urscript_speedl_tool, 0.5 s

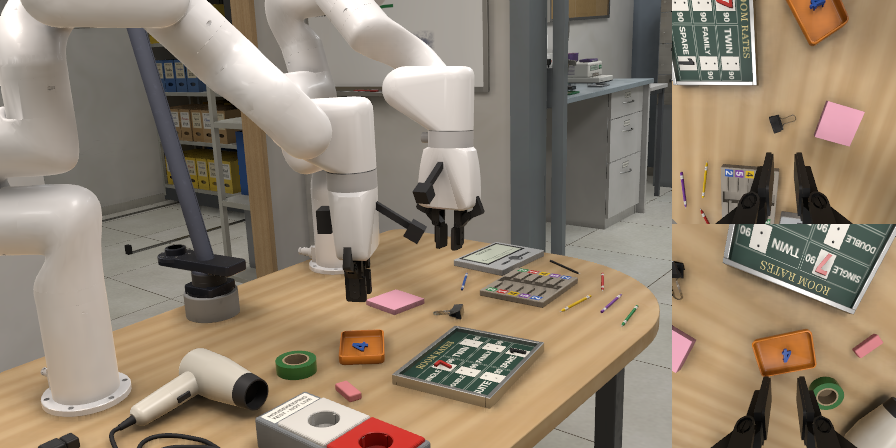R 10 374 1080, 0 100 0, -26 1 -97, 26. L 172 347 1222, -5 100 -7, -82 0 57, 21. Camera 490, -2 25 97, 100 6 0

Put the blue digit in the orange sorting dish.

speedl(in_tool([0.001, 0.000, -0.004, 0.00, 0.00, 0.00]), a=5) # right
rq_move(181) # right
speedl(in_tool([0.000, 0.000, 0.000, 0.00, 0.00, 0.00]), a=5) # left
rq_move(196) # left
